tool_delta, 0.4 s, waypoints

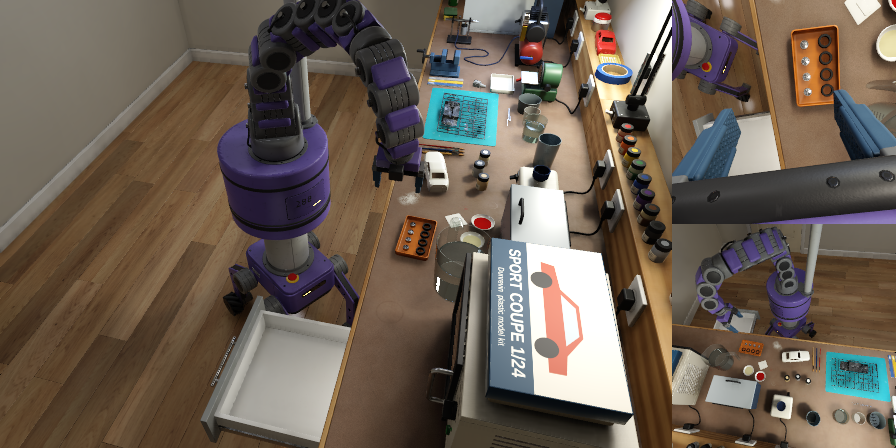R 130 767 933, 7 95 30, 97 1 -24, 88. Base. Camera 1793, -2 69 72, 100 3 0

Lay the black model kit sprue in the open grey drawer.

R627572540500507499500 B500500500
